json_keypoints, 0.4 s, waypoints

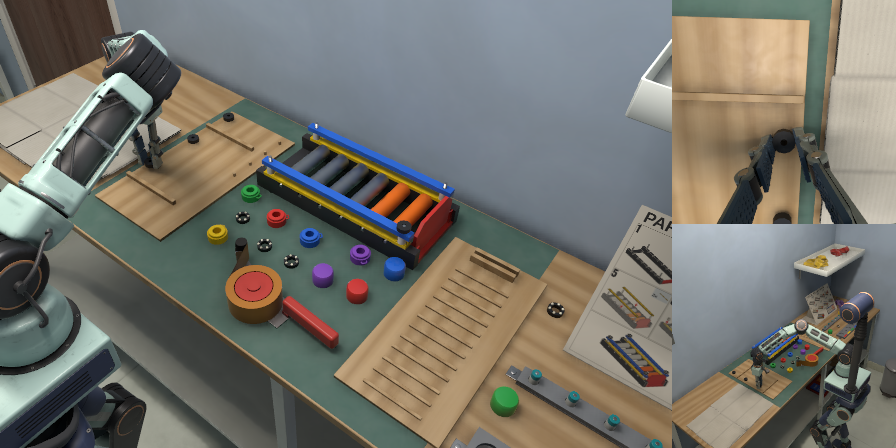R 516 354 42, 0 0 -100, -29 96 0, 28. Base. Camera -102 -668 924, 57 42 -70, 61 -79 2
{"arm": {"points": [516.8, 354.2, 162.4, 523.3, 330.9, 42.5, 509.6, 376.6, 42.4]}, "base": [0.0, 0.0, 0.000]}

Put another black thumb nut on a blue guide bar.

{"arm": {"points": [532.7, 318.4, 217.0, 539.3, 310.6, 97.0, 526.3, 325.8, 97.0]}, "base": [0.0, -0.1, 0.000]}
